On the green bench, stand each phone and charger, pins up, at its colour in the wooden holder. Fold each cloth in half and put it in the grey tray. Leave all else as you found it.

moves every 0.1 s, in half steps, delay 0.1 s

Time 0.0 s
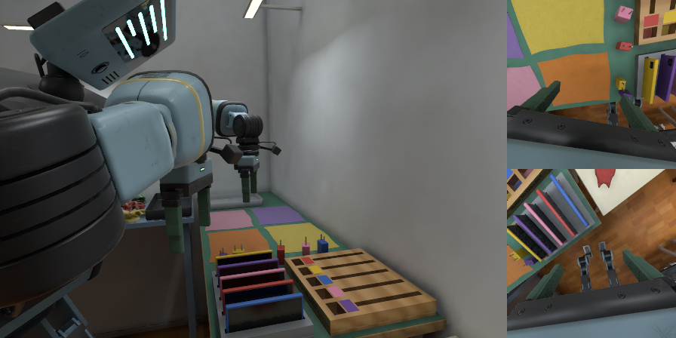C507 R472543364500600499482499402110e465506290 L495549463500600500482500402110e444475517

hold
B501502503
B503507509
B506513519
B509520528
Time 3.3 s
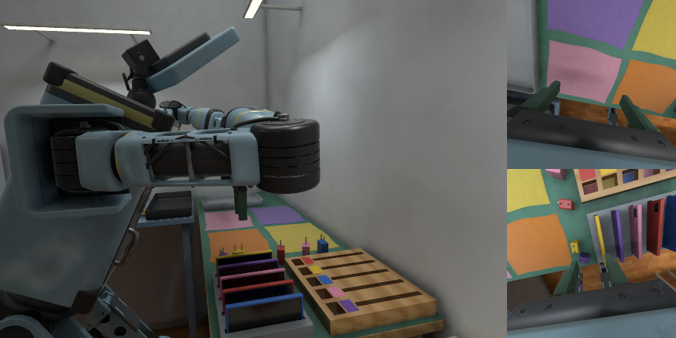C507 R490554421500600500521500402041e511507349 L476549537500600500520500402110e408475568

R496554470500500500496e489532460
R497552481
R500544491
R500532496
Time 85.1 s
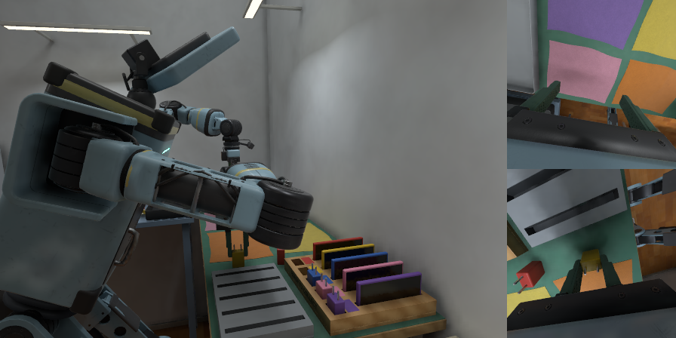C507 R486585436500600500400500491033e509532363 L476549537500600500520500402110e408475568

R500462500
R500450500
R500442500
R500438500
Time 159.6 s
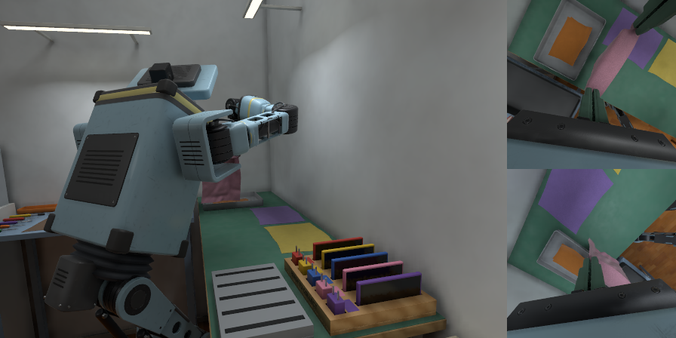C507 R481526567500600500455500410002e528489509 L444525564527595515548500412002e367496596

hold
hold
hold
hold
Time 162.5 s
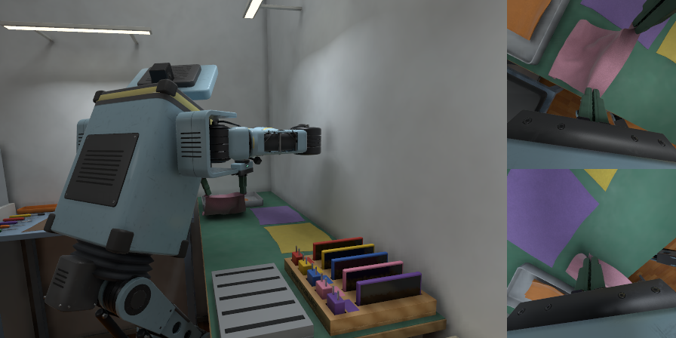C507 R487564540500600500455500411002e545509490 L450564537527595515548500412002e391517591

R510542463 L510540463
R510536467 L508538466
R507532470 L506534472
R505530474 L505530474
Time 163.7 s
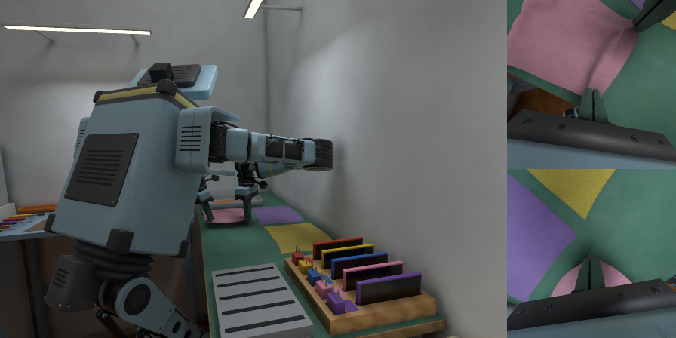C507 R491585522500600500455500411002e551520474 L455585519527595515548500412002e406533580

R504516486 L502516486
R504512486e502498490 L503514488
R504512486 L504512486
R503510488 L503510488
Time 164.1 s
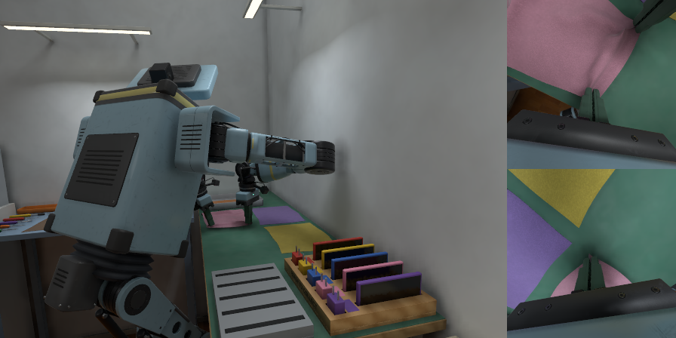C507 R492589519500600500455500411002e551521471 L455589516527595515548500412002e408535577

R502510490 L502508490
hold
hold
hold
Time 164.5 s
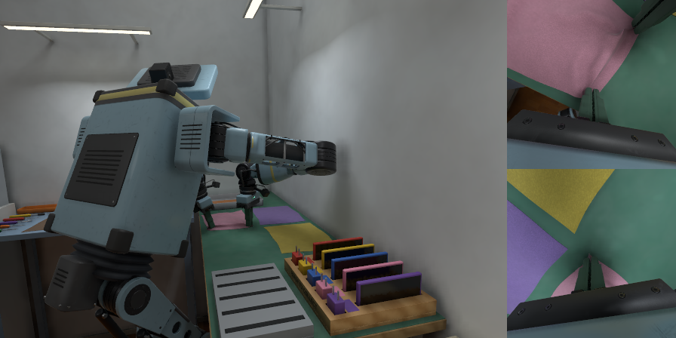C507 R493591517500600500455500411002e552522469 L456590514527595515548500412002e410537576

R502498496500500500510 L499502497499500502510
R501498494500500500519 L501502494499500502520
R501498492 L501500492
R501496492500500500505 L503498493500500500505
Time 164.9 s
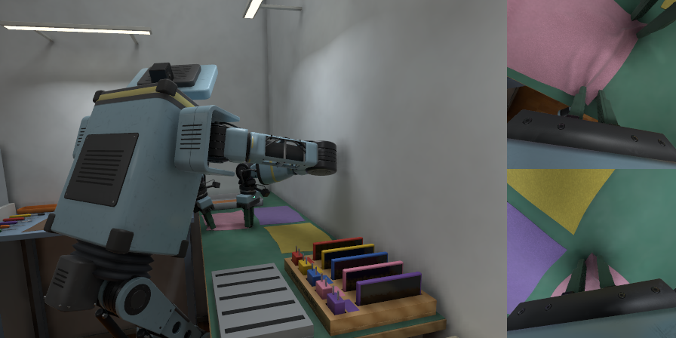C507 R493591516500600500455500411021e552522469 L456590513527595515548500412021e410537575

R502492495 L502492495
R502486496500500500506 L502486496500500500506
R501474498 L501476498
R500466500500500500503 L500468500498500499503e507480505
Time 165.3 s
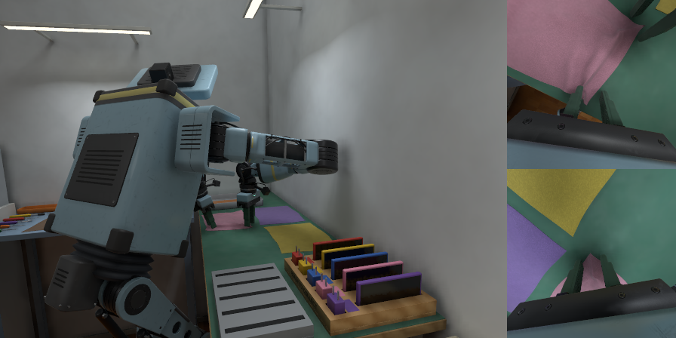C507 R493589514500600500455500411032e552521467 L456588512527595515548501412032e411537574

R499468506500496500500 L499466506500502500500
R496474514500490500500 L498470514500504500500
R494476524500482500500 L497478521500508500500
R493480532500476500500 L495482526500510500500
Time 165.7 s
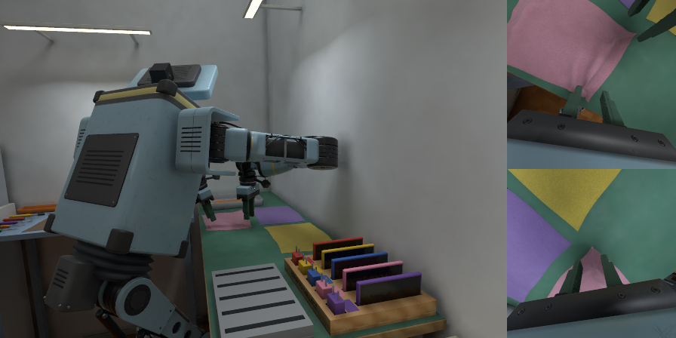C507 R493582516500600500460500408035e553518468 L456581514527595514546500411035e412532576

R492482538500472500500 L494482533500512500500
R490482543500470500503 L494480539500512500503
R490480548500466500500e487482544 L494480543500514500500
R490480548500466500500e485480544 L492482542500514500503
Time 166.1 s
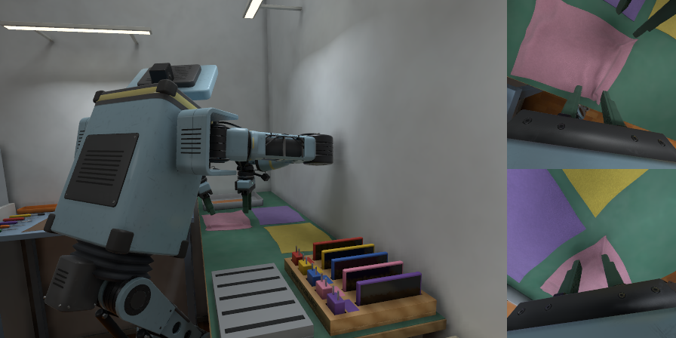C507 R491578525500600500480500402038e551516476 L455577521529595512538500407038e405528582

R489480545501466498500 L492480542500514500500
R489482545501468498500 L493480541500514500500
R490484542500472500500 L495484537500512500500
R493484536500476500503 L495486531500510500500
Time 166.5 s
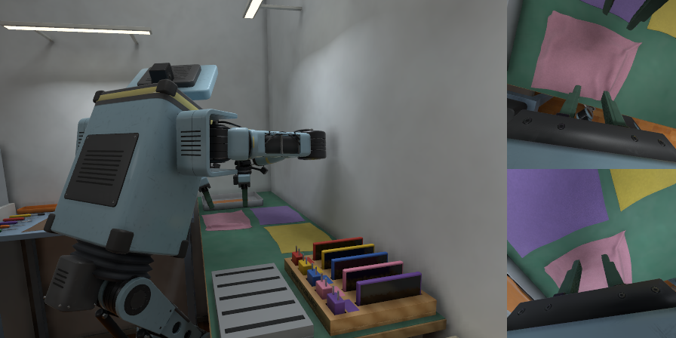C507 R489574535501600500505500400038e548512485 L453573530530595509528500404039e395523589

R494486528502478501500 L496488524500508500500
R495490522502482501500 L497490521500506500500
R497494516500490500500 L498494514500504500500
R500496511500494500500 L498496510
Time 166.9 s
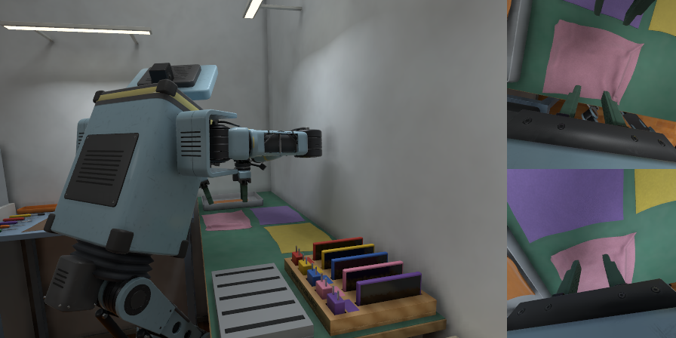C507 R487571540500600500519500402041e545511490 L453570534530595507523500403039e389520592

R500498504500496500500 L499498506
R499500502
L500500500
hold
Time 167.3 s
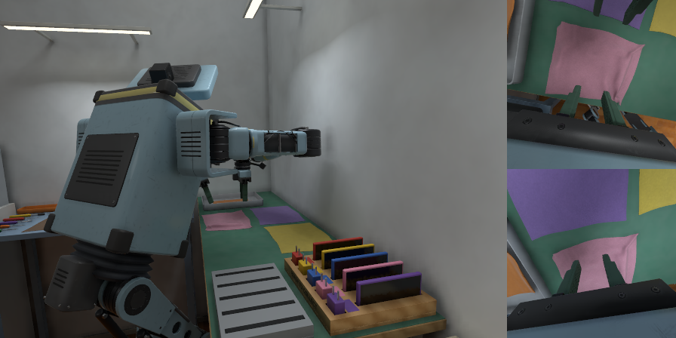C507 R487571542500600500522500402041e545510491 L452570536530595506522500402039e387520592

R500502500
R501508498 L501508498
R501518498 L499518497
R499530497 L499530497
R498538499 L500538496e500518496
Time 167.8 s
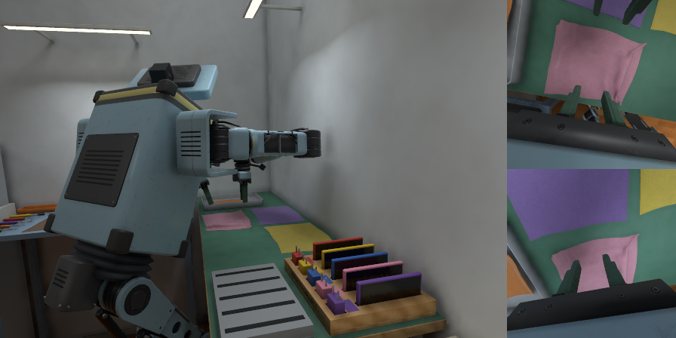C507 R487573541500600500522500402041e545512491 L452572536530595507522500402039e387521592

R498548499 L498548495e500522496
R499554497 L499554493500502500500
R497552497 L498550495
R498540499 L498538495
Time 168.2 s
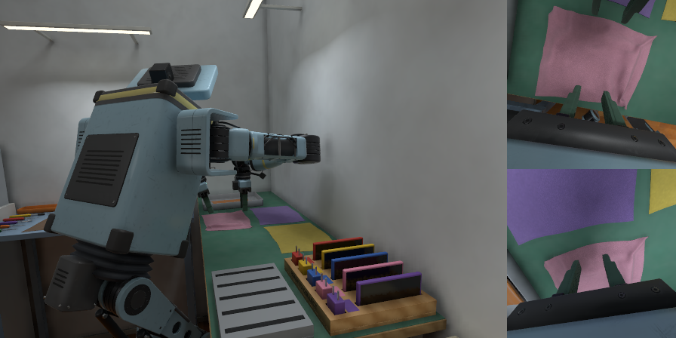C507 R487583541500600500522500402041e544517491 L452582535530595506522500402039e387526591

R499530497 L497530497
R501520498 L499522497
R500516500 L500516500
R500514500 L500512500
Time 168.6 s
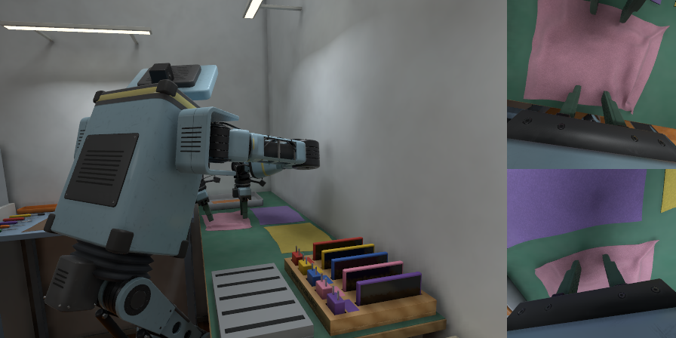C507 R487589541500600500522500402041e543521491 L452588534530595506521500402039e387531590

R500512500 L500512500
R500510500e499498502 L500512500
hold
R500506500500500500497
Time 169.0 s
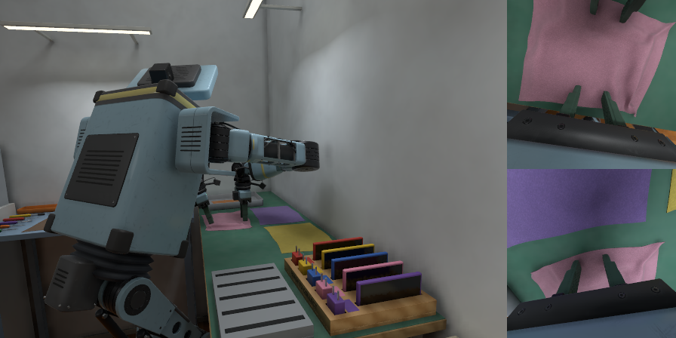C507 R487592541500600500522500402040e543522491 L452591534530595506521500402039e386532589

hold
hold
L500502500500500500500
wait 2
R499504502500500500496 L500504500500500500495
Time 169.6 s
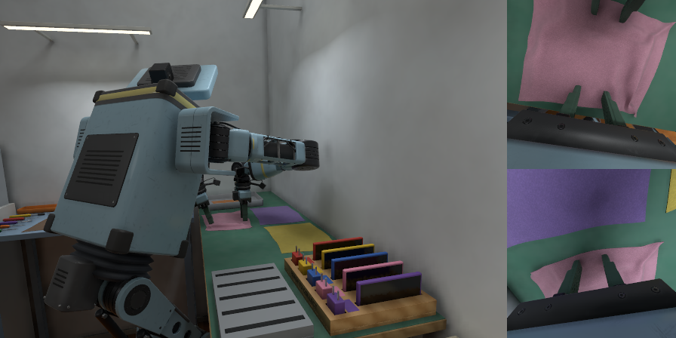C507 R487592541501600500522500402038e543521491 L452591534530595507522500402039e386532589

hold
hold
hold
R500504500501500503494 L500504500500500500495
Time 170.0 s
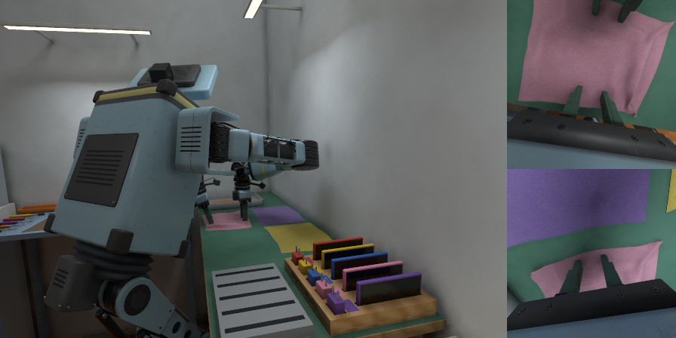C507 R487592541501600500522499402034e543521491 L452591534531595507522500402034e386533589

hold
hold
R500506500500500500500
R500506500500500500495 L500504500499500502494
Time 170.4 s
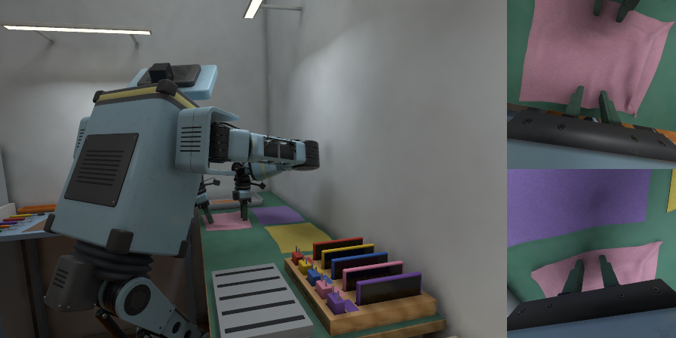C507 R487592541500600500522500402029e543521491 L452591534531595507521500402030e386533589

hold
hold
hold
R499504502500500500494 L499504502500500500495
hold
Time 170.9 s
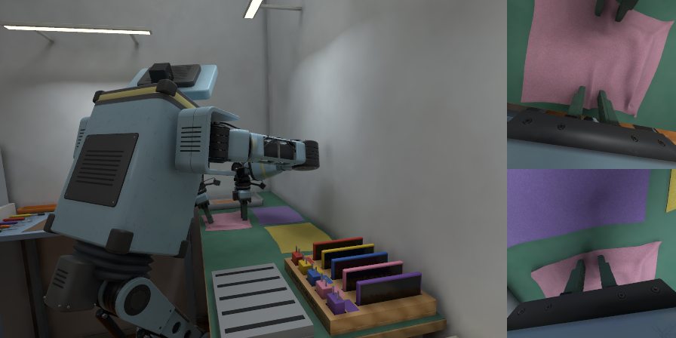C507 R487592540500600500522500402024e543521491 L452591534530595507521500402024e386533589

hold
hold
R499504502502500501495 L499504502500500500494
hold
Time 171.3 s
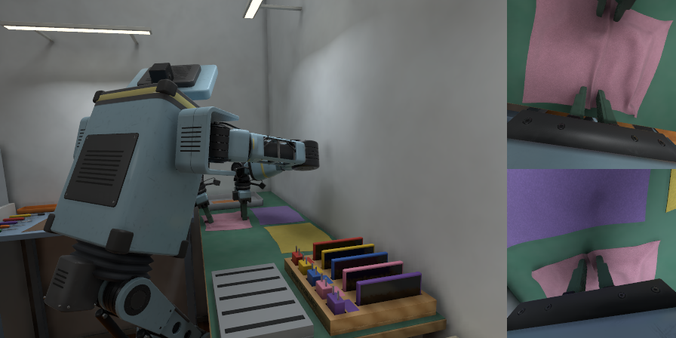C507 R487592541501600500522500402014e543521491 L452591534531595507521500402014e386533589

hold
hold
R500504500499500502495 L500504500499500502496
hold
hold
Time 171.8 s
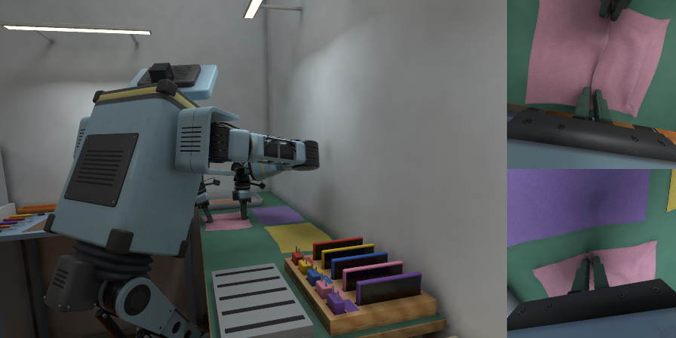C507 R487592541500600500522500402009e543521491 L452591534531595506521500402010e386533589

hold
R499504502500500500497 L499504502500500500497
hold
R500504500500500500504
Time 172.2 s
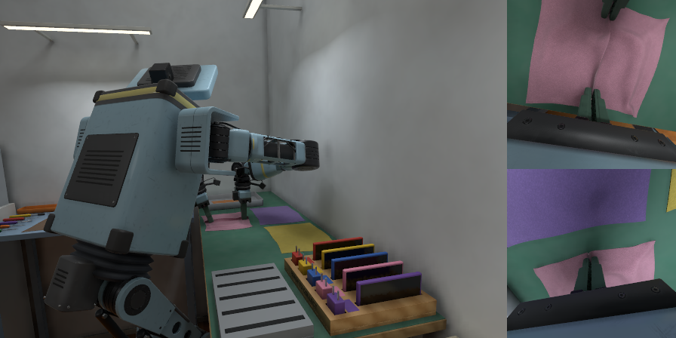C507 R487592541500600500522500402003e543521491 L452591534531595506521500402004e386533589

hold
R500504500500500500497 L500504500500500500497
hold
hold
hold
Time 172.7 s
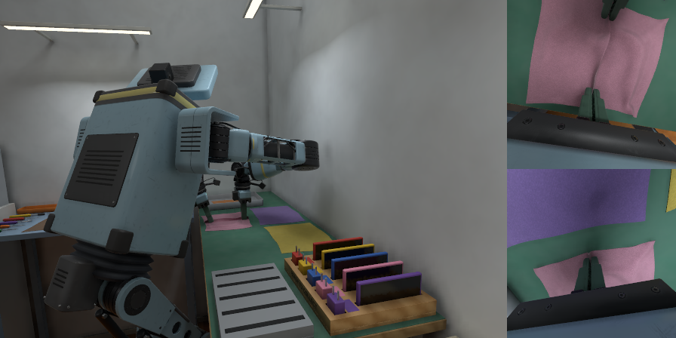C507 R487592541501600500522500402002e543521491 L452591534531595507521500402002e386533589

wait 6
R500498500 L500498500
R500492500 L500490500
R501482503 L500480500
R500472500 L500472500
R500464500 L500466500e509472504
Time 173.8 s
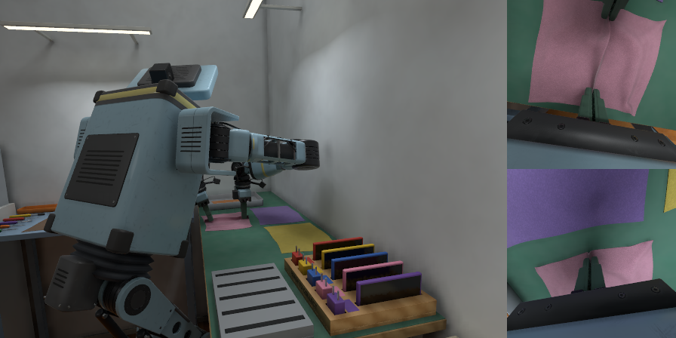C507 R487590541500600500522500402002e543520491 L452589534531595506521500402002e386532590

R500460500 L500462500e508470506
R502456501 L500456500
R500454500 L499452502
R501452503 L501450503
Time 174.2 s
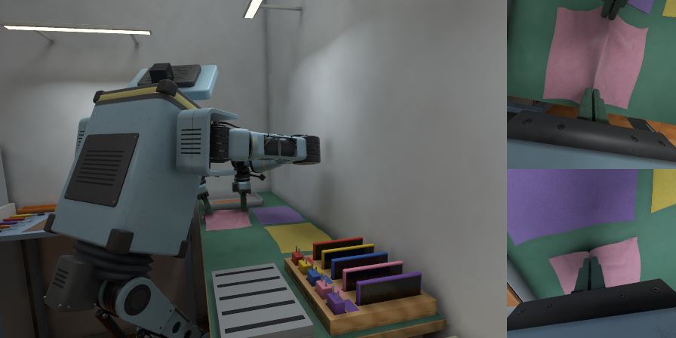C507 R487582541500600500522500402002e544516491 L452581534531595507521500402002e388526591

R499452506 L502452505
R502452510 L502452510502500501500
R502452514502500501500 L503452517
R504450521504500502500 L504450521504500502500
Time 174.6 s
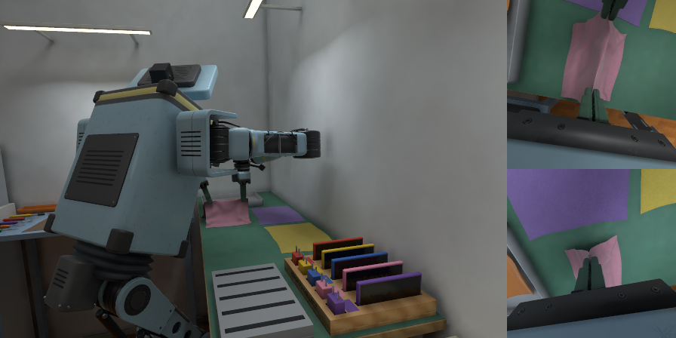C507 R487571542500600500522500402002e544511491 L452570535531595507521500402002e388520592

R504450526504500502500e498470505 L504450526504500502500
R504450530504500500500e497468507 L504452530505500502500
R504454535506500501500 L504454535505498502500
R502458540505500502500 L505458539506500501500
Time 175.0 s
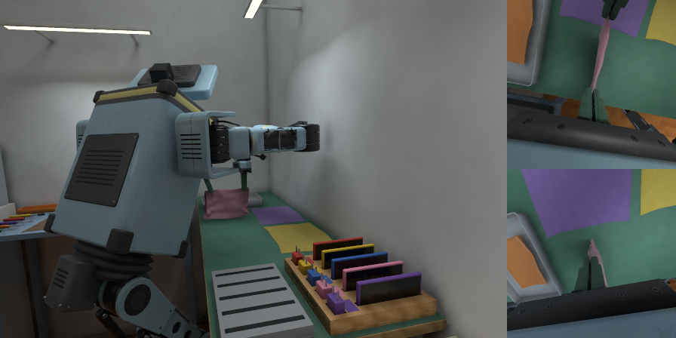C507 R488560547500600503522503402002e544505492 L453559540529595510521503402002e387512593

R502462545505500502500 L504462545506500501500
R503470554508500501500 L503470554508500501500
R502476560511500500500 L501476562510500502500e474472504
R499484567513500501500 L501486568512500503500
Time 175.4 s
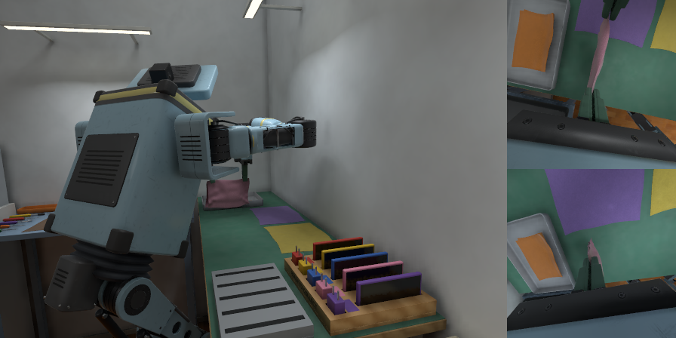C507 R489552557498600508522508403002e541502496 L454551550529595514521508403002e382506595

R498490574514500504500 L497492575514500504500
R499498576514500504500 L496498579514500504500
R498500578514500502500 L498498580514500502500
R496500579514500502500 L498500580514498502500
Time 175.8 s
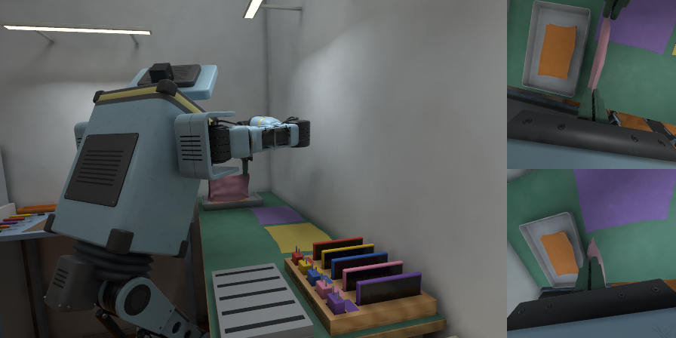C507 R488550572496599516521517404002e537502502 L453549565526594522521517404002e375503596

R496498577514500504500 L496500579514498504500
R497500575514500504500 L496500577514500504500
R497502575514500502500 L497500575513500501500e478494501
R494502572514500502500 L494502572513500501500e480492500
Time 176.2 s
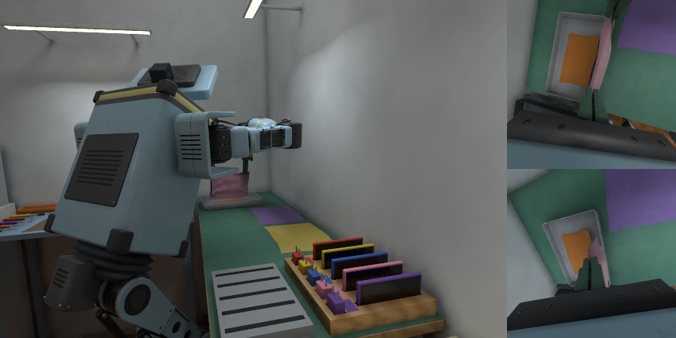C507 R488550589494597525521526406002e531503509 L453549582524592531521527406002e370503597

R493504565514500502500 L492504567512500503500
R494504558514500502500 L493506560514500504500
R493508556514500504500 L493508556516500503500
R491510555515500505500 L491508555516500503500
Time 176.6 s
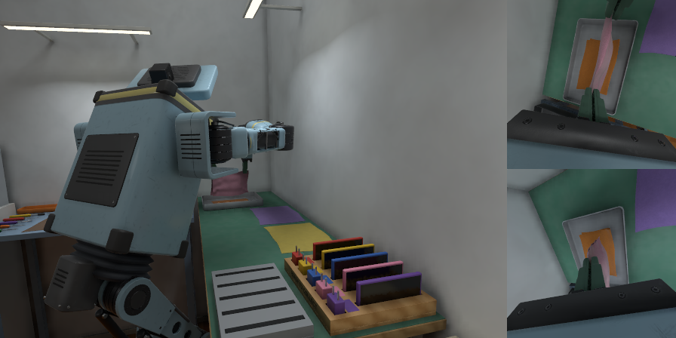C507 R487550603492594535520535409002e525505515 L452549597523589540520535409002e366502597

R491510555518500504500 L489510554516500503500
R490512552518500504500 L490512552516500503500
R489512550516500503500 L489514550515500505500
R490512543514500502500 L490512543515500505500
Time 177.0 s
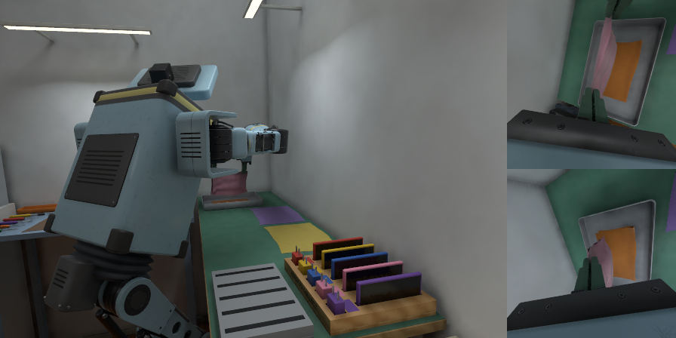C507 R485553615490589545519546413002e519509519 L450552608521584550519546414002e363503597

R490510537514500504500 L490510537514500502500
R493508532512500503500 L493508530510500502500
R495504526510500502500 L494506524508500501500
R496504518 L496504518506500501500
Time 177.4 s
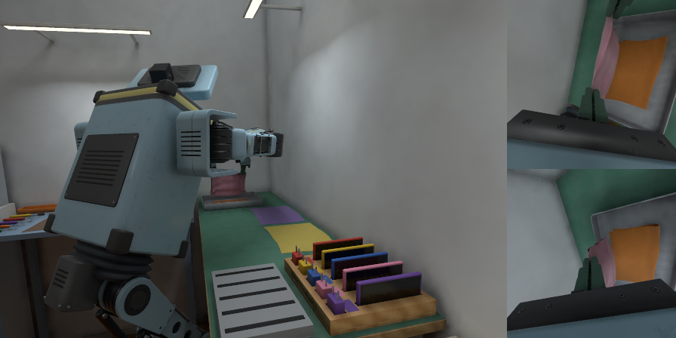C507 R483555623488584553518555418002e515512521 L448554617519580557518555418002e362505597

R497504512504500502500 L497504512504500502500e496494500
R497502507 L499500506502500501500
hold
L500500500
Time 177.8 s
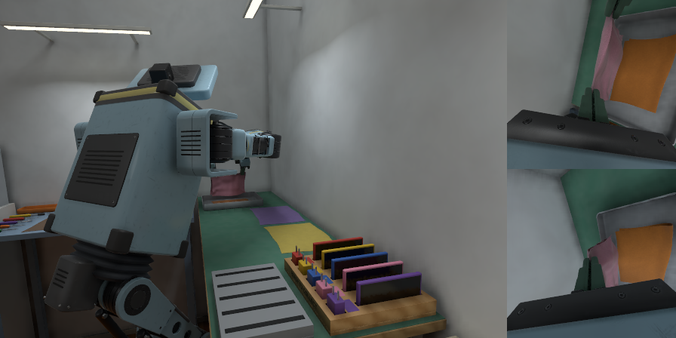C507 R482556626487582556518557420002e513513522 L447554620518578560518557420002e361504597

hold
hold
hold
hold
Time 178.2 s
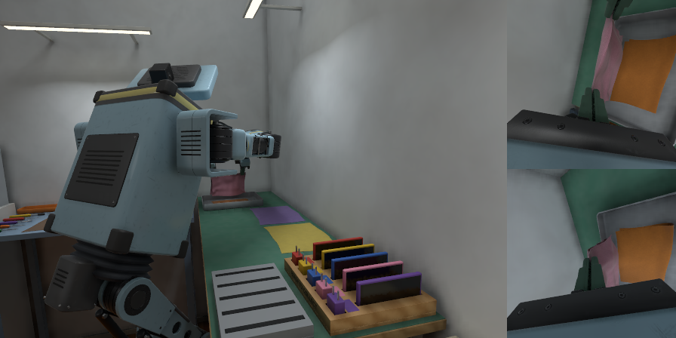C507 R482556626487582556518557420002e513513522 L447554620518578560518557420002e361504597

hold
hold
hold
hold
R501506498 L501506498
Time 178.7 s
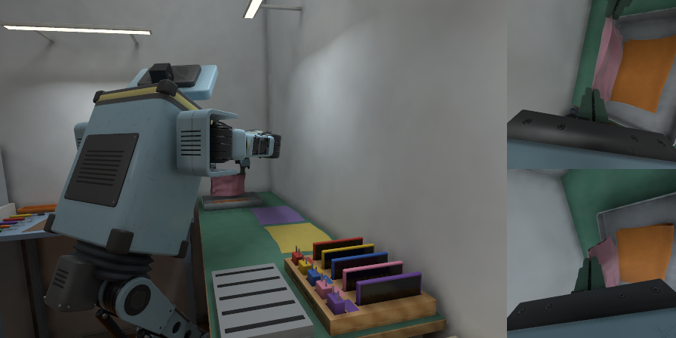C507 R482556626487582556518557420002e513513522 L447554620518578560518557420002e361504597

R502512496 L502514496
R500522496 L501522494
R501526494 L501526494
R501528492 L501528492
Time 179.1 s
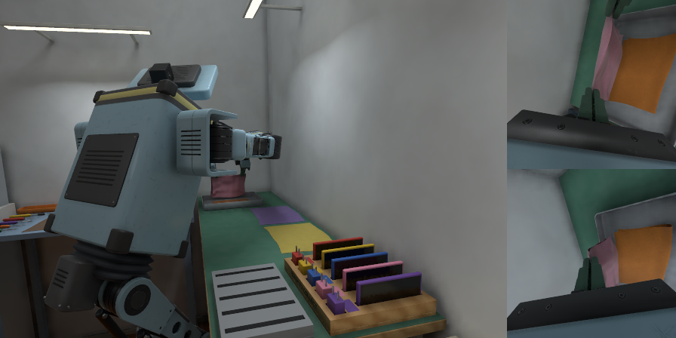C507 R483558626487582556518557420002e514514522 L447557619518578560518557420002e362506597

R503528488 L503528488
R504530482498500499500 L505528483498500499500
R506532476 L506532476
R505532474496500498500 L506534472496500498500
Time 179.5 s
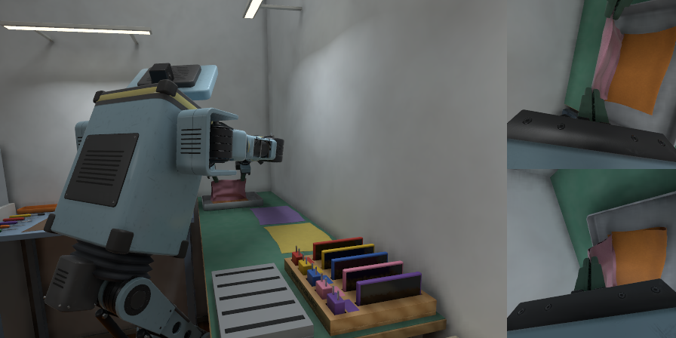C507 R483564623487582555518557420002e516517520 L448563617519578559518557420002e363509597

R506534472496500500500 L506534472496500498500
R506532472496500500500 L506532472496500500500e512512499
R508532473496500498500 L506532472496500500500e513510499
R508530473496500498500e516504488 L506528472496500500500
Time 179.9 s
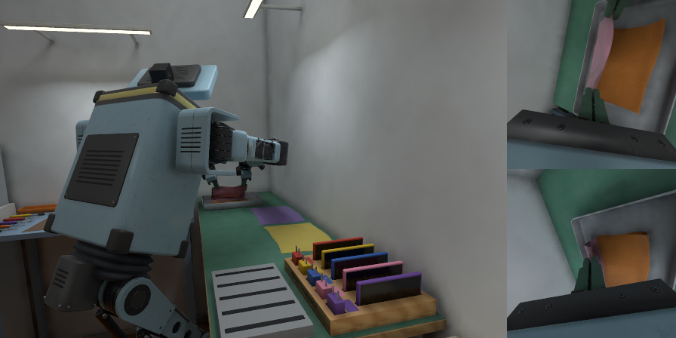C507 R484571617488584553518554418002e520520517 L449570611519580557518554418002e365513597

R505528474494500499500 L505528474494500499500
R506520476494500499500 L507522475495500498500
R505526474494500499500 L505526474495500498500
R508526473495500498500 L505524474495500498500
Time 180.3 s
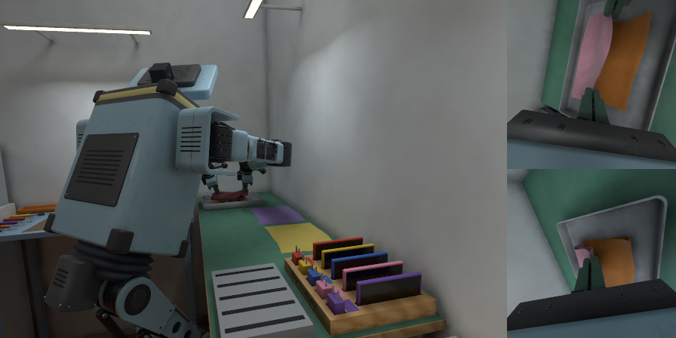C507 R486577611489586550519551416002e523521514 L451576605520582554519551416002e367516596

R508524473495500498500 L507522475494500499500
R505524474494500499500 L508524473
R505522474494500499500 L505524474496500500500
R506522476 L504520476495500498500
